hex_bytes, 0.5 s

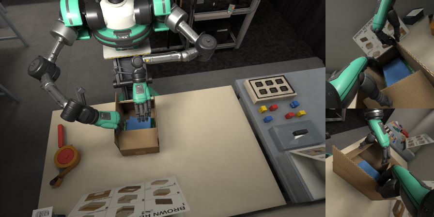R -206 726 343, 0 100 -1, 98 1 21, 0, tips 15 40 124, 20 54 125, 4 53 125, -12 51 121, -28 50 110. L -106 746 439, 2 99 -14, -13 15 98, 96, tips 16 19 120, 21 -111 121, 4 -112 122, -12 -112 119, -27 -105 102. Base. Camera 1711, 0 86 51, 100 0 0

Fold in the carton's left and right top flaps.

800800800800800800FFF8008008008008008008008008007F980D8058008008007F57558498198068000008008627C38017827AB80B7887AC8007857AA7ED77E79E800800800
